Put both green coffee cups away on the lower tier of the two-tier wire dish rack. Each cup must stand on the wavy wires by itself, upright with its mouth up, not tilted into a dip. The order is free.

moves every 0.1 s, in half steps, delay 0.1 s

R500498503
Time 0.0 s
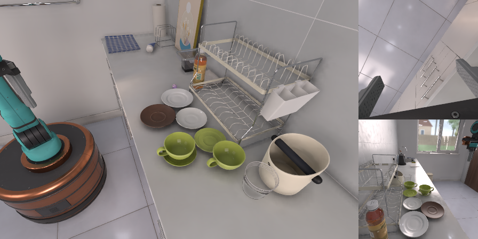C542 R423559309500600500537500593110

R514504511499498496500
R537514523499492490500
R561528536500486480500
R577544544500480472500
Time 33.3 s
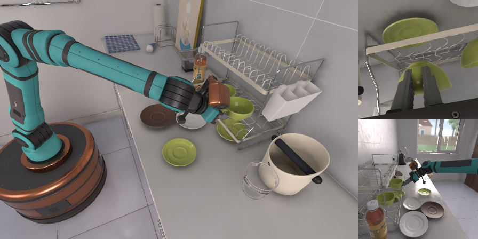C542 R548607373573560533459500591013

R515508507
hold
hold
R497498500
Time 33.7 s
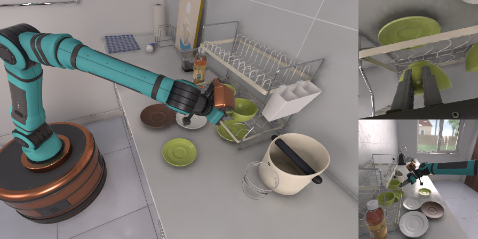C542 R551609374574559533459500591013

hold
hold
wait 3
R513502504
R527510510500502497500
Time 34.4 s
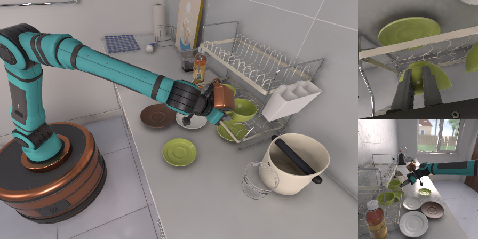C542 R552610374574559533459500591013

R530520513
R524526510
R511522506
R503516503
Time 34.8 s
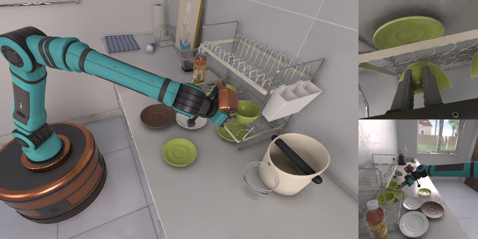C542 R556614376574559532460501592013

R499510501
R497502500
R497498500500500500500
hold
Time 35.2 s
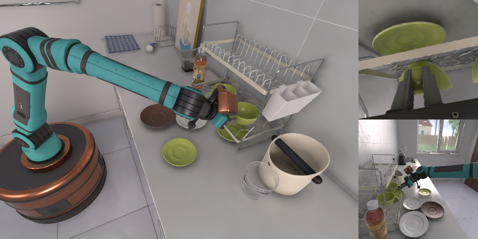C542 R557616376575558532460501592013

hold
hold
R497500500499500501523
hold
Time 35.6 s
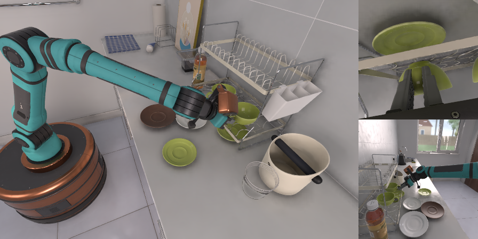C542 R557616376574558532460501592015

hold
R500496500
hold
hold
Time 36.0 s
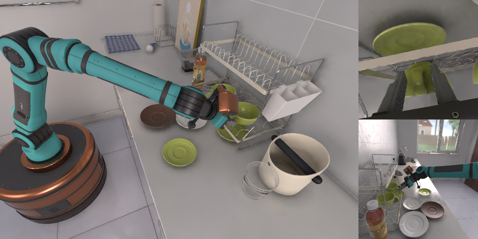C542 R557616376574559532460501592036

hold
R483492494
R469486488
R455482483
R448482478500500500496
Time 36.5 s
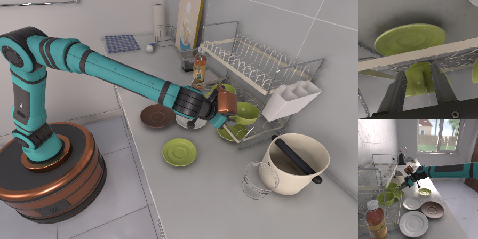C542 R555615376574559532460501592036

R444488474500500503500
R439496473500502506485
R448510476499502507500
R462528481499502507495
